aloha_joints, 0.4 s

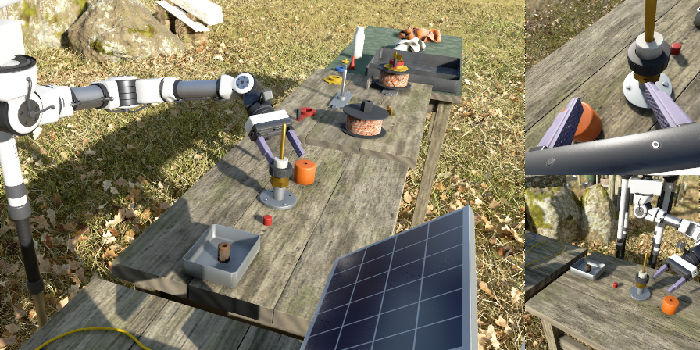R joints -72 81 79 87 62 56 46, 857 133 85, 53 -65 -54, -78 -63 -1, 80. Torso joints 519. Camera 865 -1024 612, -5 89 -45, 99 8 6
[-1.252, 1.406, 1.376, 1.521, 1.089, 0.977, 0.811, 0.72, 0.519]

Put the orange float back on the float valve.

[-1.361, 1.485, 1.500, 1.682, 1.292, 0.693, 0.429, 0.72, 0.519]
